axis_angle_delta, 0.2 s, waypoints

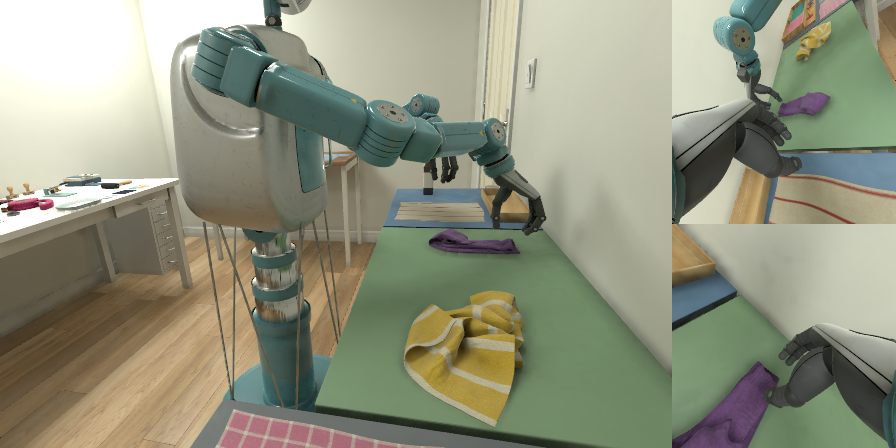R 603 19 841, -14 0 -99, 99 2 -14, 50, tips 15 14 124, 21 79 125, 4 80 125. L 443 211 922, 1 0 -100, -57 82 -1, 31, tips 15 -24 124, 21 -70 125, 4 -70 125. Base. Camera 413 -872 1132, -24 92 -30, 97 24 -6

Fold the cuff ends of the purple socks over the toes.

right position: 0.0 0.0 -1.9; rotation: -0.30 0.73 0.61 0.1; gripper: 5.0; thumb: 0.0 -0.1 0.1; index: 0.0 0.0 0.0; middle: 0.0 0.0 0.0
left position: 0.0 0.0 0.0; gripper: 3.1; thumb: 0.0 0.0 0.0; index: 0.0 0.0 0.0; middle: 0.0 0.0 0.1
